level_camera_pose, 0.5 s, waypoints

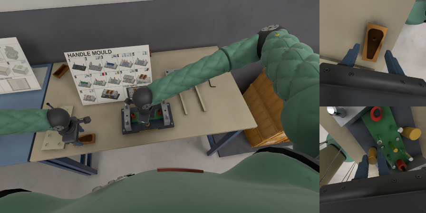R -62 724 334, 0 100 0, 18 0 98, 21. L -390 753 257, 0 100 0, 18 0 -98, 62. Base. Head -9 60. Camera 1655, 0 87 50, 100 0 0
R484681334500600500518500598021 L403688314500600500518500402062 B500500500 E500500

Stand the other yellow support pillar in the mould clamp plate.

R485681334500600500518500598000 L403688315500600500517500402062
